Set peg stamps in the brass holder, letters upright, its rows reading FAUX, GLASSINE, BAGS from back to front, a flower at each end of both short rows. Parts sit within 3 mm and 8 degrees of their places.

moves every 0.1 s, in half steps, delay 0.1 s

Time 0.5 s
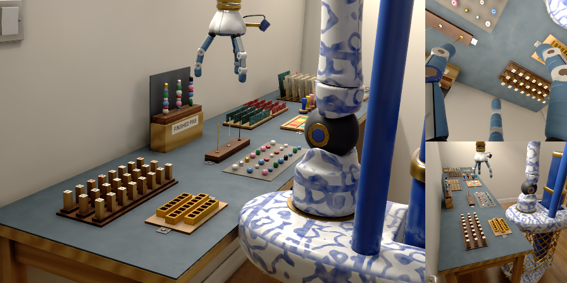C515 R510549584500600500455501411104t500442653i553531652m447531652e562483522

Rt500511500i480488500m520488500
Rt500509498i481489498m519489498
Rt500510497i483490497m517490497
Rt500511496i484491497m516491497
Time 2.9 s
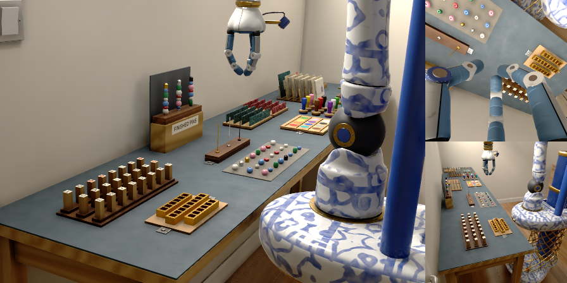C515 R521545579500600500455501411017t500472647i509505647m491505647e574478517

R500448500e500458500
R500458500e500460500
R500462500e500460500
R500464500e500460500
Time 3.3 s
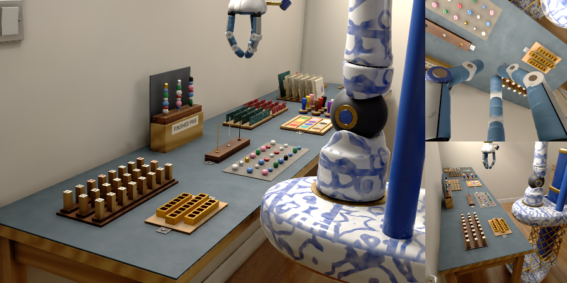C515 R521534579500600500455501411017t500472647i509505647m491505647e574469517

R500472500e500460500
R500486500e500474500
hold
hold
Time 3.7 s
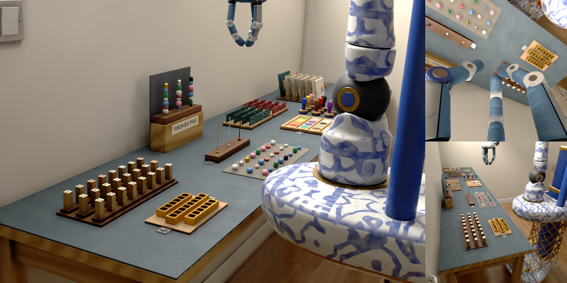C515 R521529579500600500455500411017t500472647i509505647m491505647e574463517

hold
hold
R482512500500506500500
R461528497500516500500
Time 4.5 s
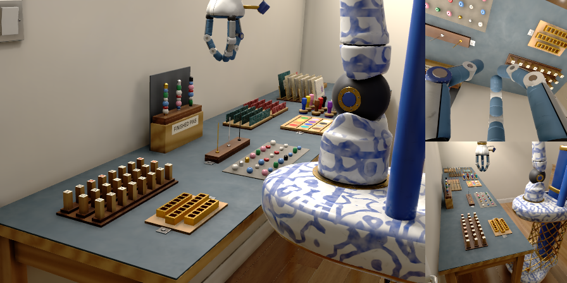C515 R504542578501600500430501429017t500472647i509505647m491505647e562465524

R412566494501558502500
R413566496501558502500
R416568497501556502500
R418570496499556503500
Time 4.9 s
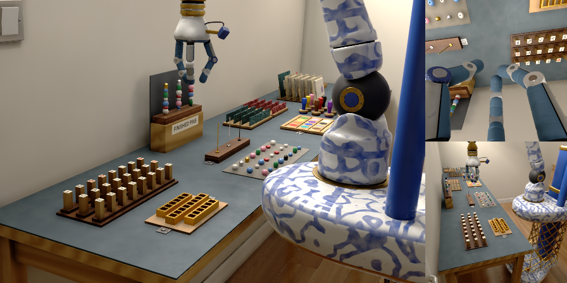C515 R485557577501600500406501465017t500472647i509505647m491505647e547470532

R418574496499558503500
R420576497501558502500
R427578496501558502500
R431580496501558502500
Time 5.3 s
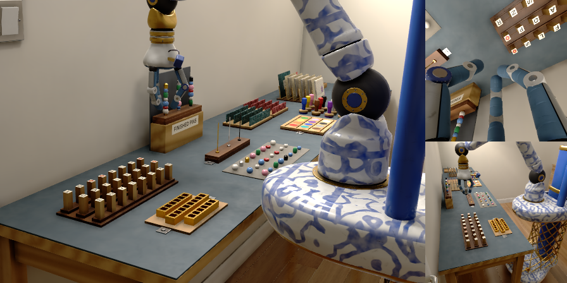C515 R467574576501600500400501508017t500472647i509505647m491505647e530480536

R441580498501552502500
R453576499501546502500
R470558499501534502500
R485540501501522502500
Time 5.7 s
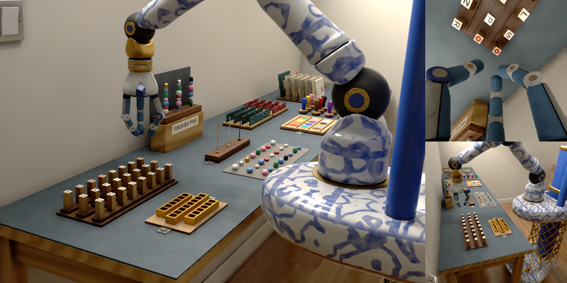C515 R457590576501600499409501541017t500472647i509505647m491505647e518490538

R494518501
R498504501501502502500
R500500500
hold
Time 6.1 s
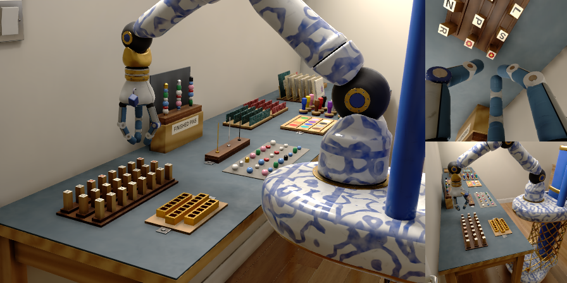C515 R456592576500600500411500545017t500472647i509505647m491505647e517492538

R500502500
R500512496
R500526491
R499540494
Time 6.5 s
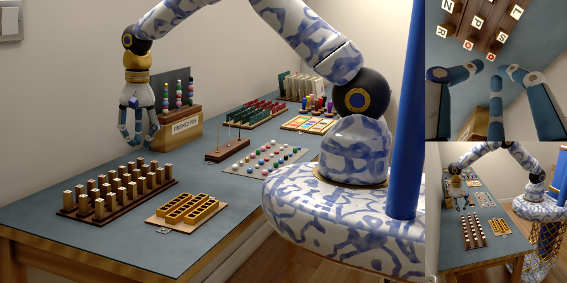C515 R456595575500600500411500545017t500472647i509505647m491505647e516493538

R501546497500498500500
R502538499
R500526500
R500514500
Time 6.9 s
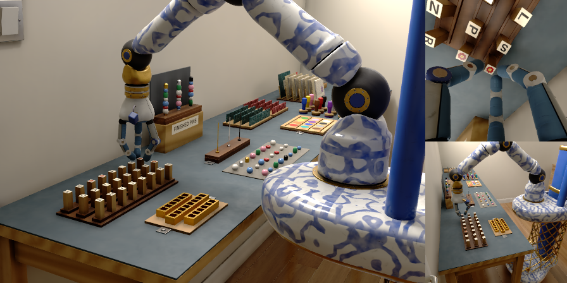C515 R456604575500600500410500544017t500472647i509505647m491505647e513496539

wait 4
Rt500501501i498499499m502498499
hold
Rt500501500i498498499m502499499
Rt500503500i498499499m502499499
Ri498499499m502499499
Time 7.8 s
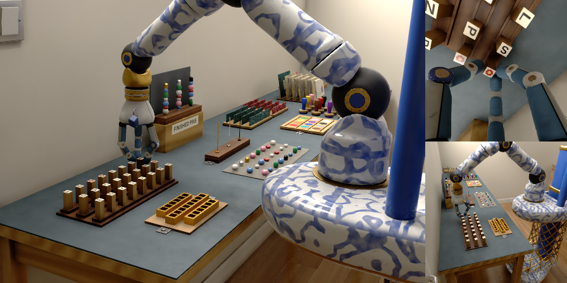C515 R456604575500600500410500544013t500473647i507504646m493504646e513496539

Rt500502500i498499499m502499499
Rt500503499m502499499
Ri498499499
Rt500503499
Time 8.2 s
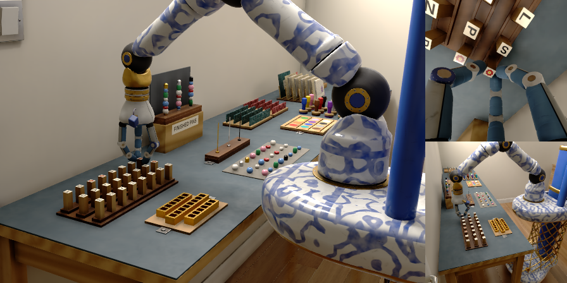C515 R456604575500600500410500544011t500476647i507504646m493504646e513496539

Rt500503499
hold
Rm502499499
R500496500
R500478500
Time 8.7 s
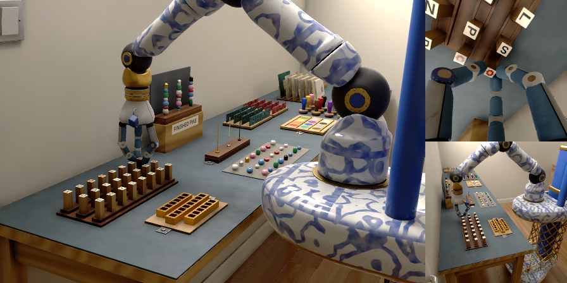C515 R456604575500600500410500544010t500476647i507504646m493504646e513496539

R502456499
R508432489
R517420476
R536442451
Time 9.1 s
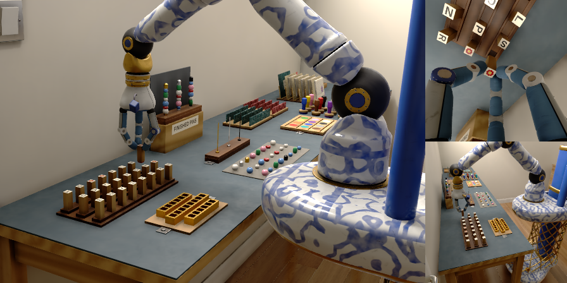C515 R458590572500600500410499544010t500476647i507504646m493504646e519488535

R553476427500500500500
R561494416
R562498413500500500500
R560500414
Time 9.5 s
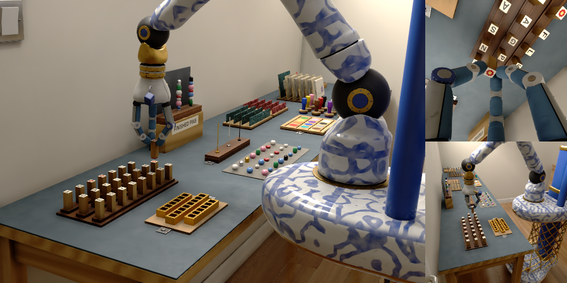C515 R470587555498600501410498544010t500476647i507504646m493504646e530477526

R562500413500500500500
R562500413
R558504420
R544526449
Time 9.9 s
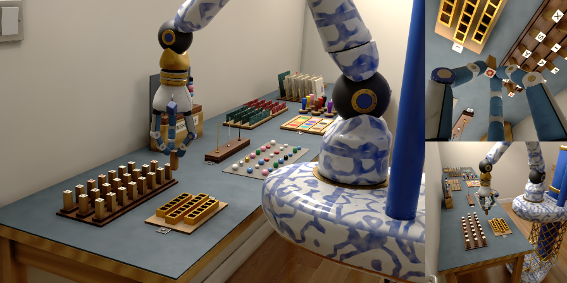C515 R483588536498600501410497544010t500476647i507504646m493504646e542470518

R528546480500502500500
R513548498
R504534507
R501518506
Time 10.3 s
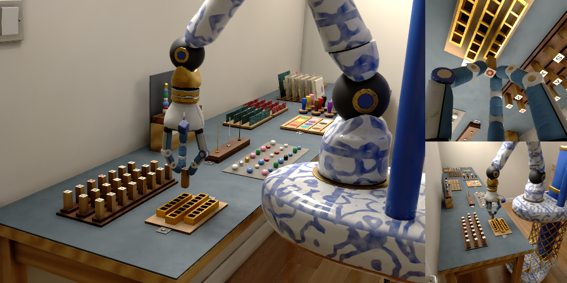C515 R487597534498600501411497545010t500476647i507504646m493504646e538472518

R499504503
hold
hold
R500506500499498498500
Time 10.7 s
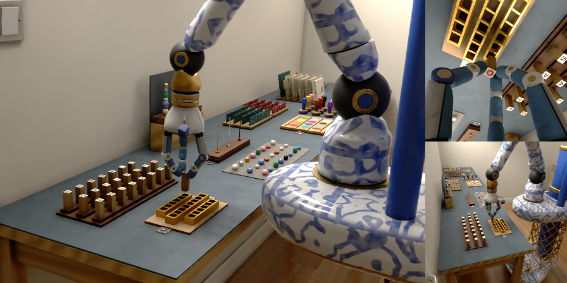C515 R487597534498600501411497545010t500476647i507504646m493504646e538472518

R500510500
R500510500500498500500
hold
R500502500
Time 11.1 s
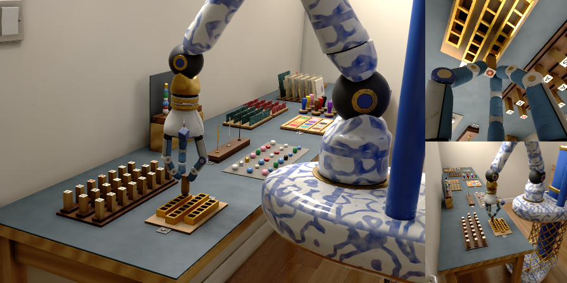C515 R487599534498600501410498544010t500476647i507504646m493504646e536473519

R500504500
R500504500
R500504500
R500506500
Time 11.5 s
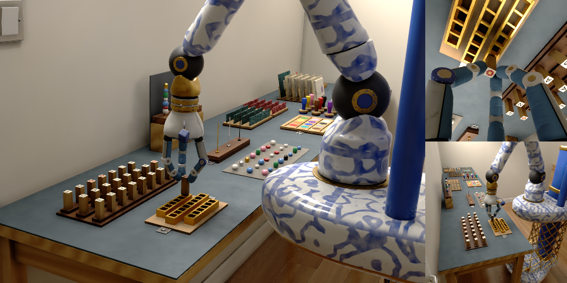C515 R487600534498600501410498544010t500476647i507504646m493504646e535473519

R500508500
R503508501
R503510501501500502500
R500512500
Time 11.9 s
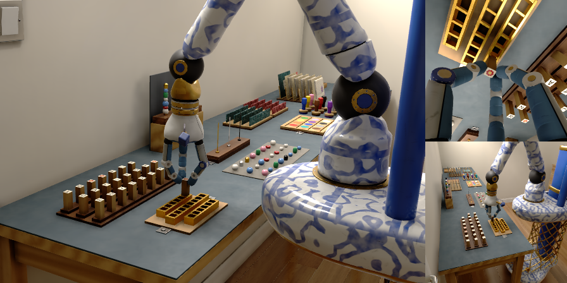C515 R487602534498600501410497544010t500476647i507504646m493504646e534474519

R500510500501500502500
R500506500
R502502499501500502500
hold
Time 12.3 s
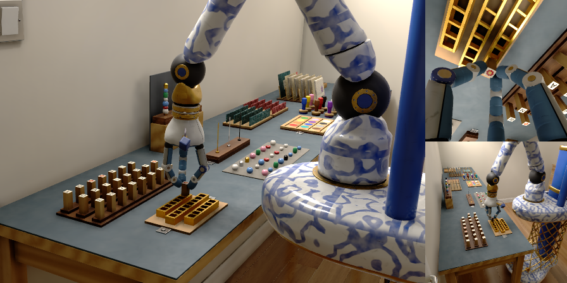C515 R487604534496600502410496544010t500476647i507504646m493504646e533474519

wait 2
Rt500499500i502501501m498501501
hold
Rt500499500
Rt500499500
hold
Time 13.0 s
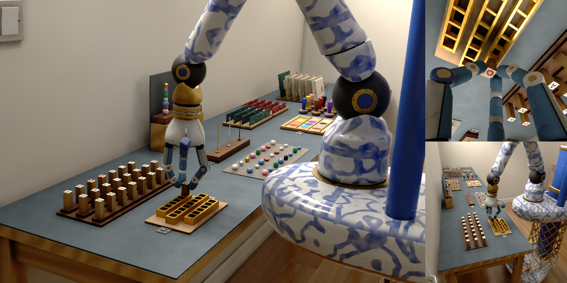C515 R487604534496600502410496544015t500474647i509505647m491505647e533474519

Rt500499500
Rt500499500
Rt500498500
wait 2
Rt500499500
Rt500499500
R500496500
R497478499
R489462496
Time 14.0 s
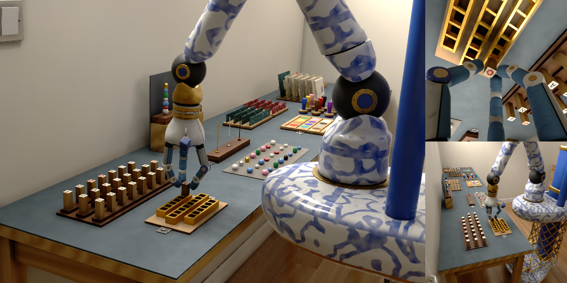C515 R487602534496600502410496544016t500472647i509505647m491505647e535473519

R459466485499500498500
R424478473
R405490467499500498500
R404498465499500498500
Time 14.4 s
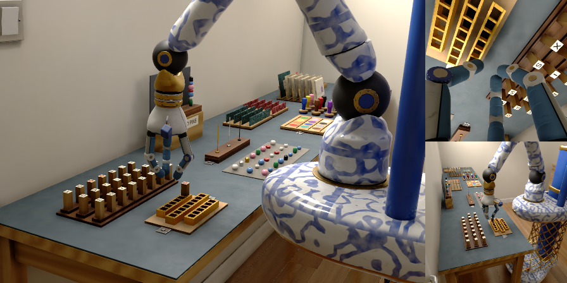C515 R473597529498600502410497544016t500472647i509505647m491505647e530476516

R412504468497500499500e442540482
R423508471497502499500
R443510479499502498500
R465512488
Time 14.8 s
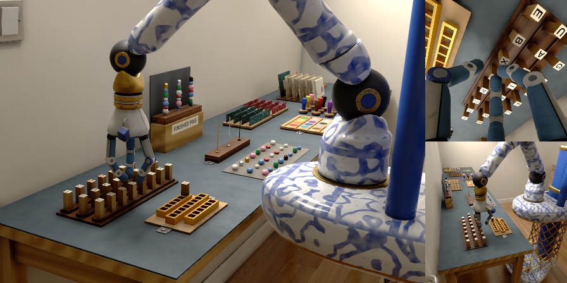C515 R456598523500600501411500545016t500472647i509505647m491505647e519485513

R484508495
hold
hold
hold
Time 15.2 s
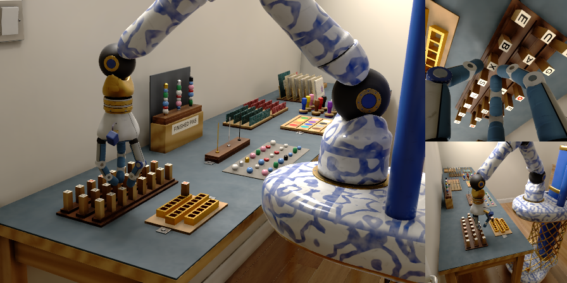C515 R454599523500600501411500545016t500472647i509505647m491505647e517486512

R496510502
R494522501500498500500
R494524501
R498518501
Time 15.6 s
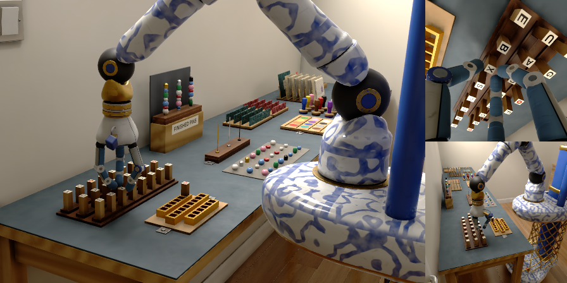C515 R453603523500600501410500544016t500472647i509505647m491505647e515488513

hold
R500502500
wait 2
Rt500502500i498499499m502499499
hold
Rm502499499
Rt500502500i498499499m502499499
